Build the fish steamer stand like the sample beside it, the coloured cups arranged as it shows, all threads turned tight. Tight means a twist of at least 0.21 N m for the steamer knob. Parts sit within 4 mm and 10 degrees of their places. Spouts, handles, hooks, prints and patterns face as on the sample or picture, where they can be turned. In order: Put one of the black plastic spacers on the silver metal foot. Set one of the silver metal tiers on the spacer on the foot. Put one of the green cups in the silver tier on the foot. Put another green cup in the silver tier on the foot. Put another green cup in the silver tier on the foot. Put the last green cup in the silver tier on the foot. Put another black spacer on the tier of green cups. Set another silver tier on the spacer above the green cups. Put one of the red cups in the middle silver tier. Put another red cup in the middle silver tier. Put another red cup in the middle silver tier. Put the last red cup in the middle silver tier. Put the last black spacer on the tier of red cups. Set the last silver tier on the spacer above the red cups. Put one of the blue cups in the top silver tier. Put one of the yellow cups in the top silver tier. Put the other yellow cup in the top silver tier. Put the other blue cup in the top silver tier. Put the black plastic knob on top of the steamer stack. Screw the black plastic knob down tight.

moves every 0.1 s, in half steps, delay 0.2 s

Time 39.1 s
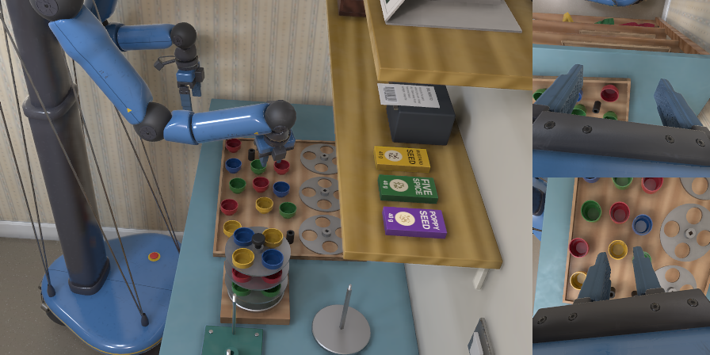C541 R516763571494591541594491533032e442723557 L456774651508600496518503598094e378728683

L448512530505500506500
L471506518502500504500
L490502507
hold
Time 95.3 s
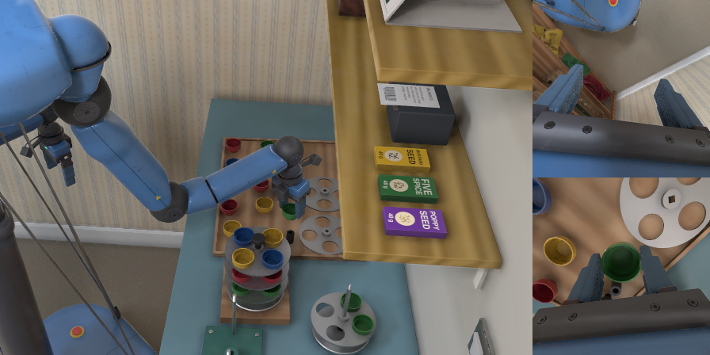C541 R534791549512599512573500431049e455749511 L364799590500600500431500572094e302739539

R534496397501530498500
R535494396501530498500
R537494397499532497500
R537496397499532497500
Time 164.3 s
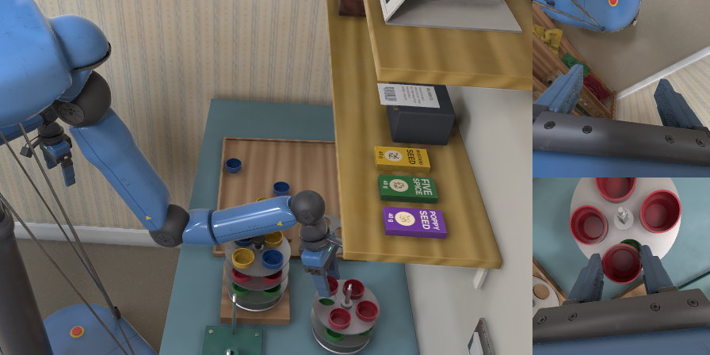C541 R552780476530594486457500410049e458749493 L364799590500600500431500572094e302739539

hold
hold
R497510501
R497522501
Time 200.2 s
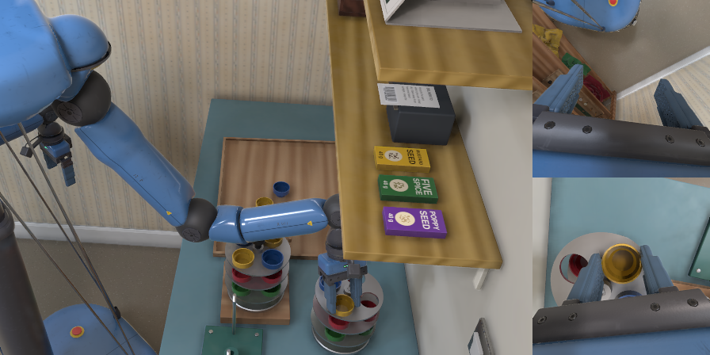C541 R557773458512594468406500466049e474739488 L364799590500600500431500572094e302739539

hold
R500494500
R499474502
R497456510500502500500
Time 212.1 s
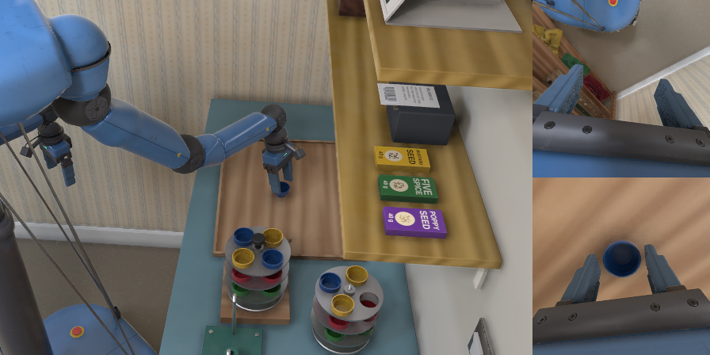C541 R528803590517598489446500416059e462734540 L364799590500600500431500572094e302739539

R500500500
R500500500500500500483
hold
hold
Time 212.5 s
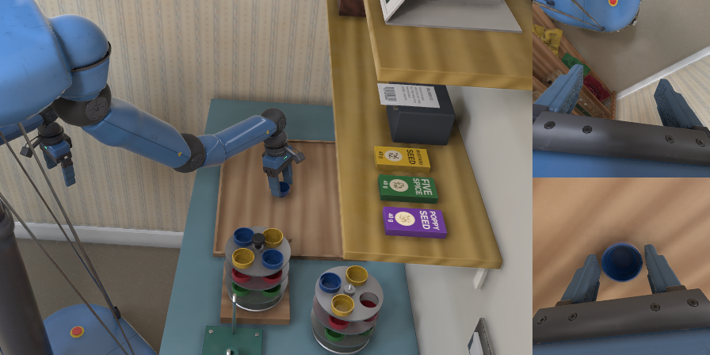C541 R528806590517598489446500416059e462734540 L364799590500600500431500572094e302739539

hold
R498496499
R498476499
R501456494
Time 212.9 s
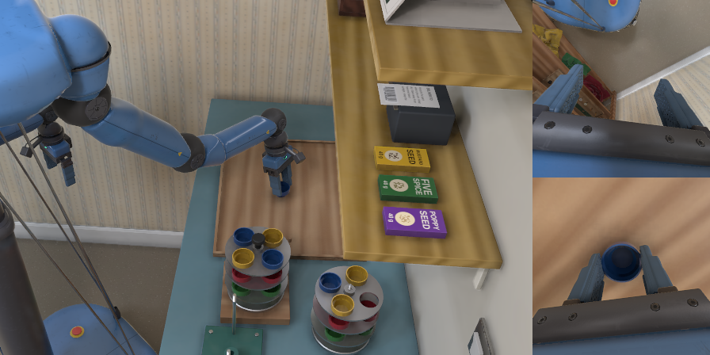C541 R528806590517598489445500416048e463734540 L364799590500600500431500572094e302739539

R513448466
R527448435
R533454415
R536462407
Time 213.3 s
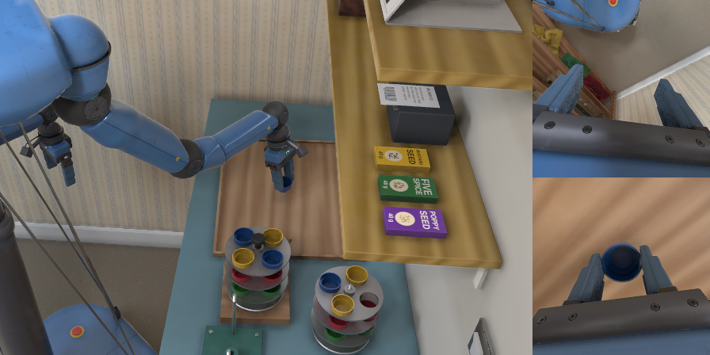C541 R530796585517598489446500416048e461736537 L364799590500600500431500572094e302739539

R537468406
R537468408
R536468410
R535468409497502501500
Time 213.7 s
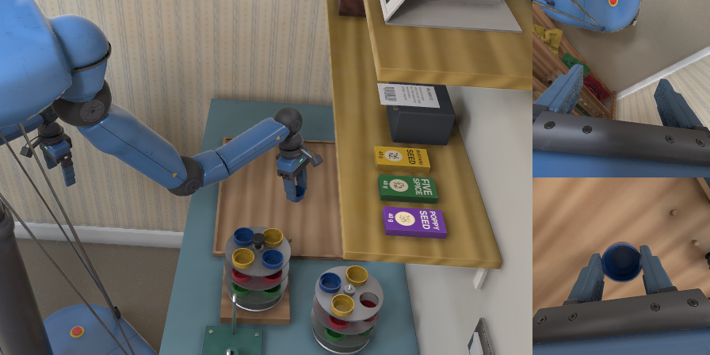C541 R538788564517598489446500416048e462741527 L364799590500600500431500572094e302739539

R536466407
R537466408
R535468409
R535468409
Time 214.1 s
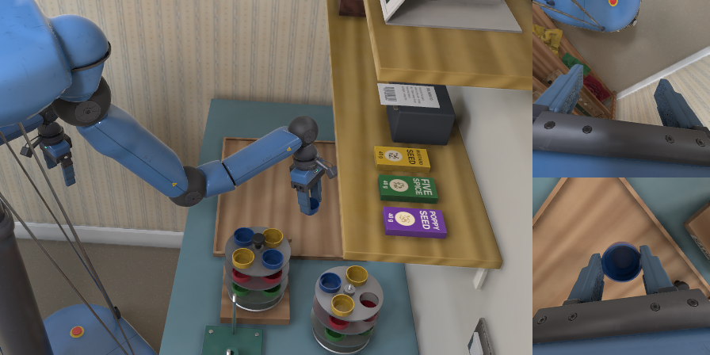C541 R546781544517598488445499416048e465742519 L364799590500600500431500572094e302739539

R535466409500502500500
R537466408
R537468408
R536468407
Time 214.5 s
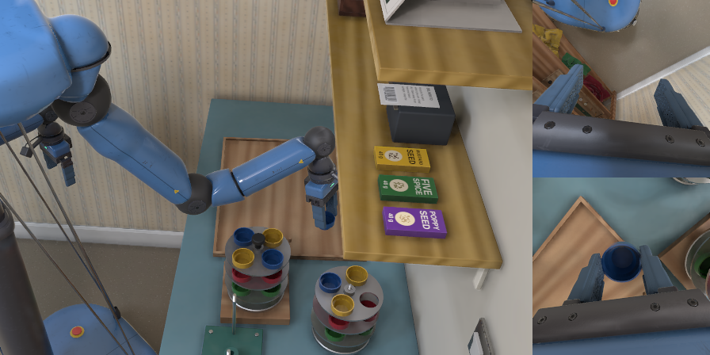C541 R553773524517598488445500417048e470741511 L364799590500600500431500572094e302739539

R536468407
R536468407
R534472406
R534478406498498499500
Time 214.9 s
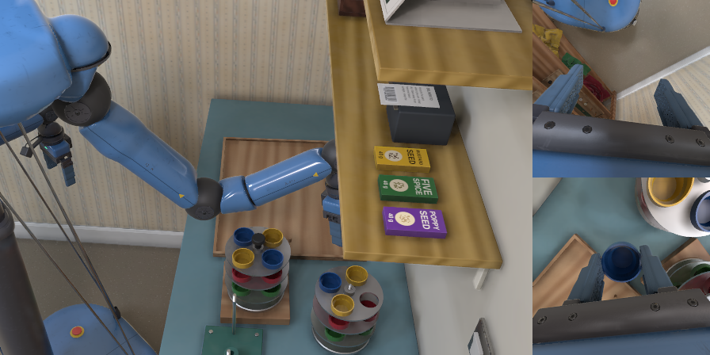C541 R562766503517598488444500417048e477737503 L364799590500600500431500572094e302739539

R532486405500494500500
R530494404500492500500
R525508406500488500500
R518520413501486498500
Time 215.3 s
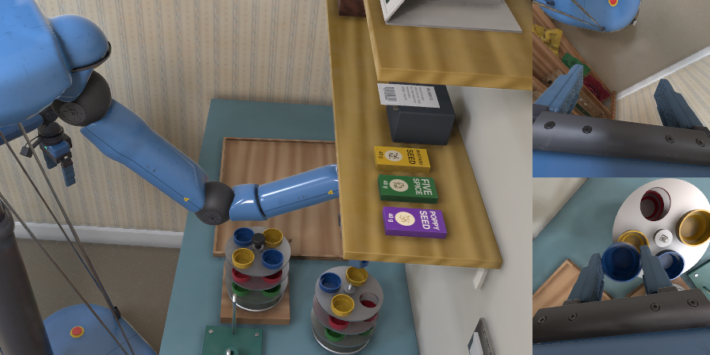C541 R569763482517598489447500415048e483732494 L364799590500600500431500572094e302739539

R511526437501486498500
R504526461498488499500
R500516484498494499500
R499504497
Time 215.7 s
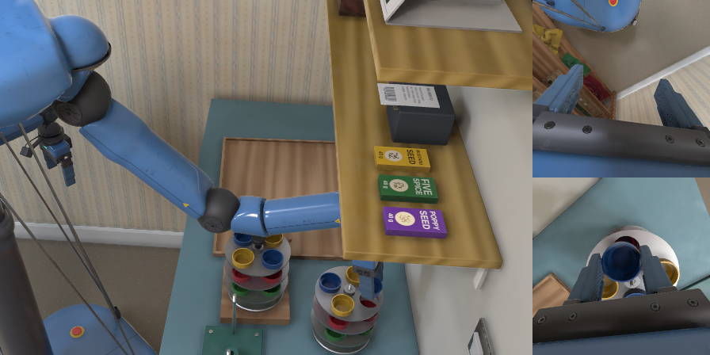C541 R573767465518598491456500410048e486728485 L364799590500600500431500572094e302739539

hold
hold
R499510502
R501522503
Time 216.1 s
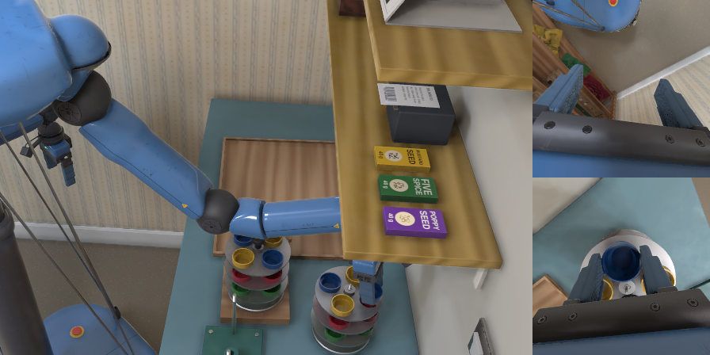C541 R573769464519598491457500410048e485728484 L364799590500600500431500572094e302739539

R502526501
R500520500500500500511
R499512502
hold
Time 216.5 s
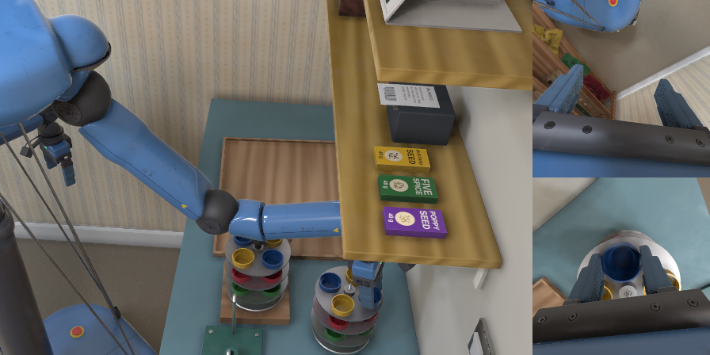C541 R573773464519598491457500410048e485729484 L364799590500600500431500572094e302739539

hold
hold
R500500500
hold
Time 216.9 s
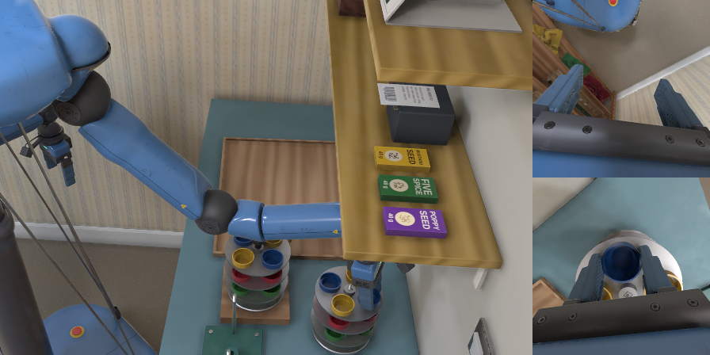C541 R573774464519598491457500410048e485729484 L364799590500600500431500572094e302739539

hold
R500494500
R498476503
R498458515
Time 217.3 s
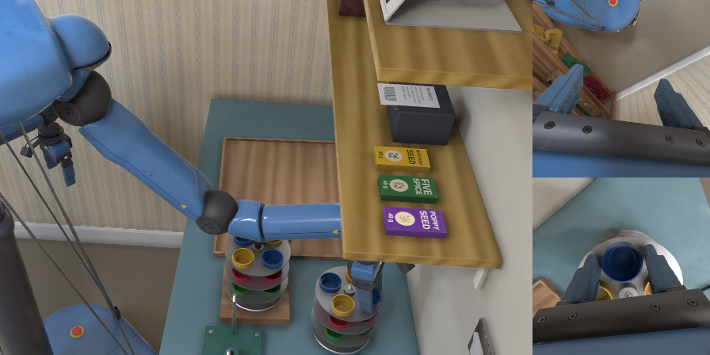C541 R573774464519598491457500410059e485729484 L364799590500600500431500572094e302739539

R494462550501500498500
R489478586499500497500
R485496605
R481506607498500499483
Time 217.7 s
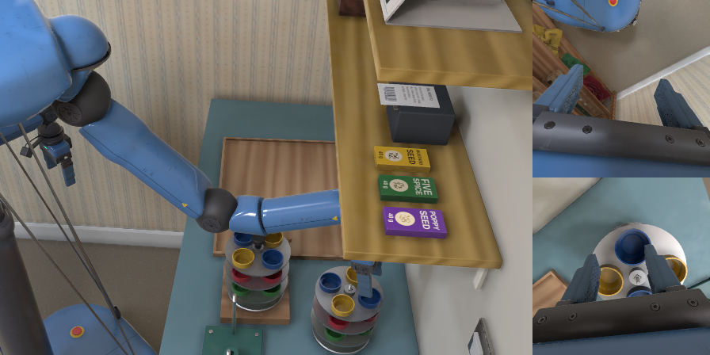C541 R572767472520598491457501410059e485729486 L364799590500600500431500572094e302739539

R468516602499500497500
R453524593
R440528583
R431532575500500500500
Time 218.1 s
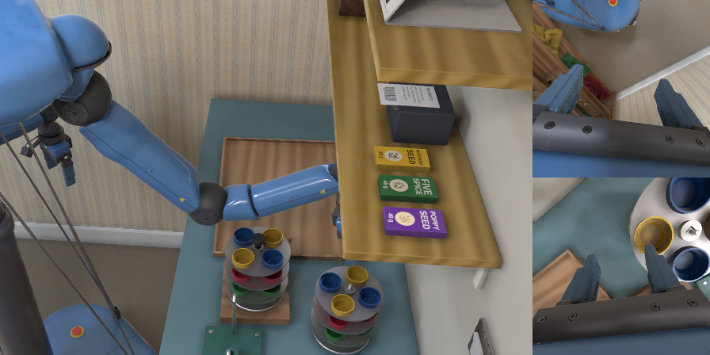C541 R566769495521597490457500410059e479735497 L364799590500600500431500572094e302739539

R423536568498500499500
R422538563
R417540558
R415540555
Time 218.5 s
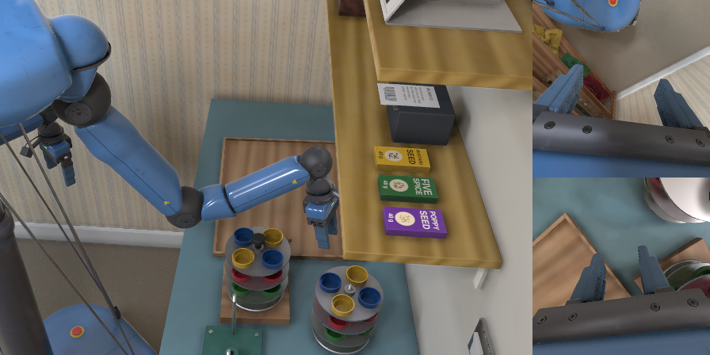C541 R550776511522597489457500410042e465745504 L364799590500600500431500572094e302739539

R414540552501500498500
R413540549
R413542549
R415542550
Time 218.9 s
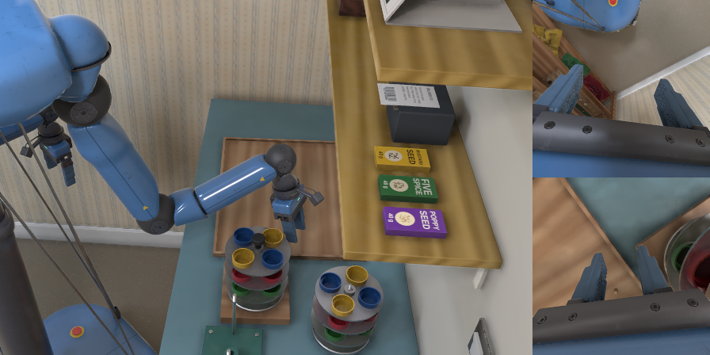C541 R531785524523597489457500410042e448753506 L364799590500600500431500572094e302739539

R415540550
R420538546500500500500
R438530535
R458520524
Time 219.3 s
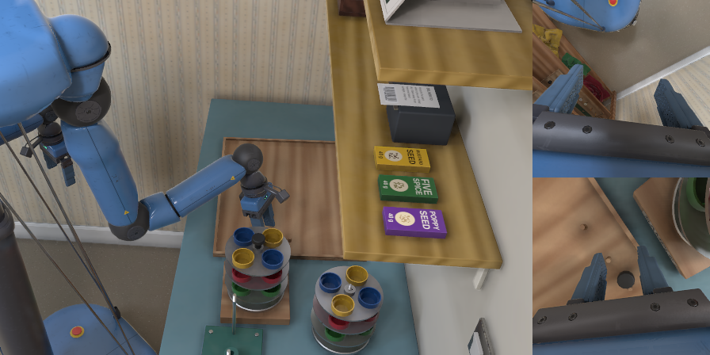C541 R512794535523597489457500410042e433756503 L364799590500600500431500572094e302739539

R479510513
hold
hold
hold
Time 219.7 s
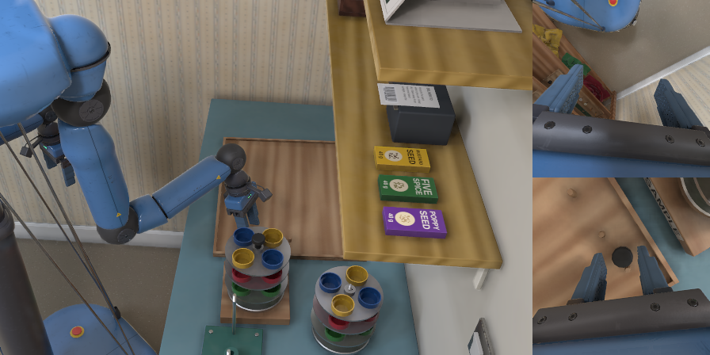C541 R504798539524597489457500410042e426757501 L364799590500600500431500572094e302739539

hold
R497500501504500509500
R497502501508500518500
R497504501512500523500
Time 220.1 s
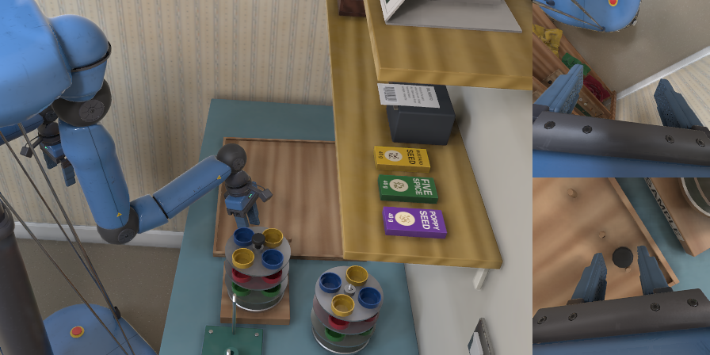C541 R504798539522597490457500410042e426757501 L364799590500600500431500572094e302739539

R496508502511500525500
R496520502508500521500
R499528502507500516500
R500530500505500507500
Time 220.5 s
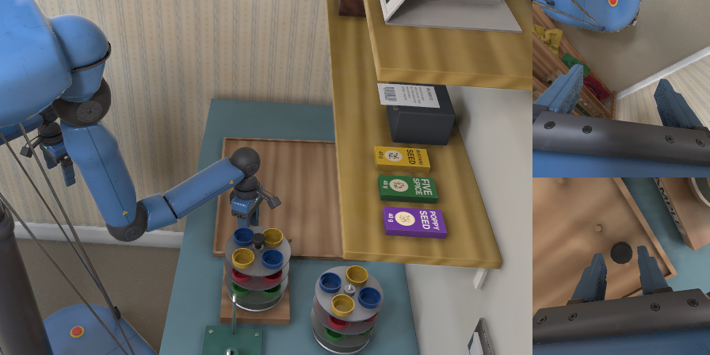C541 R503800539505600497457500410042e431757503 L364799590500600500431500572094e302739539

R498526499
R498516499
hold
hold
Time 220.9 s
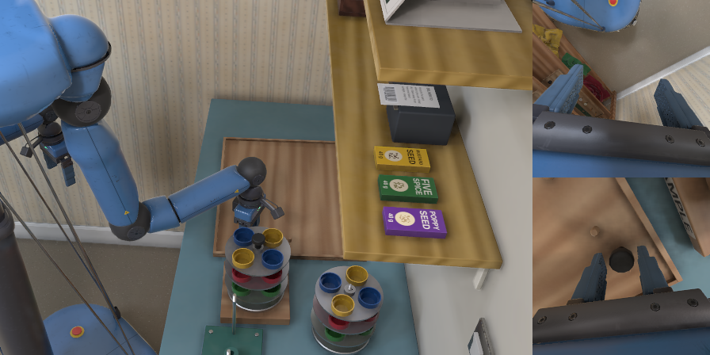C541 R503806540500600500457500410042e433756503 L364799590500600500431500572094e302739539

R500498500500500500482
hold
hold
hold
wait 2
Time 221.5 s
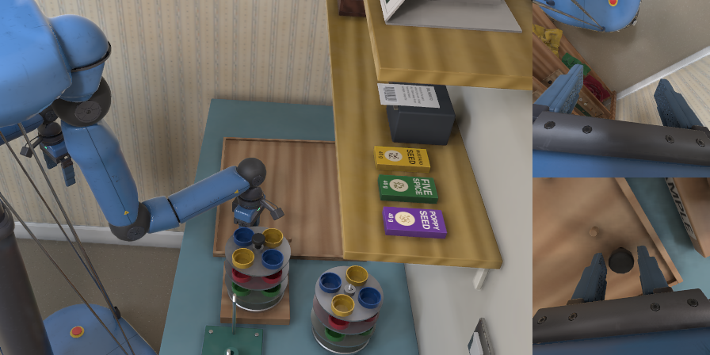C541 R503806540500600500457500410037e433756503 L364799590500600500431500572094e302739539

R500496500
R500478500
R505456499
R533444487501500498500
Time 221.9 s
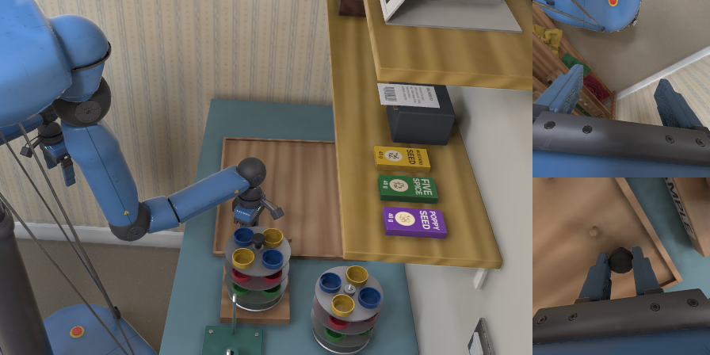C541 R503805540500600500457500410030e433756503 L364799590500600500431500572094e302739539

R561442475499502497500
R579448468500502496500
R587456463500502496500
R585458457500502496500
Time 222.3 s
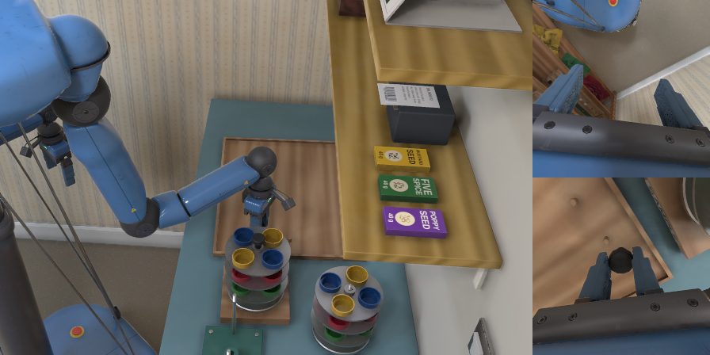C541 R512793536502600500456501410030e439755505 L364799590501600500431500572094e302739539

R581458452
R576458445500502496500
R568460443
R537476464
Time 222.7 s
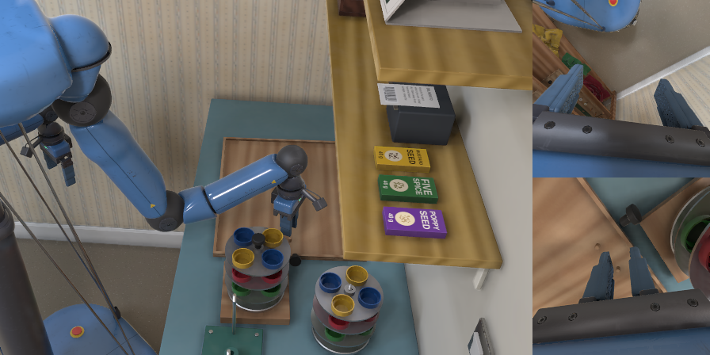C541 R529785527504600501456503410024e454751506 L364799590500600500431500572094e302739539

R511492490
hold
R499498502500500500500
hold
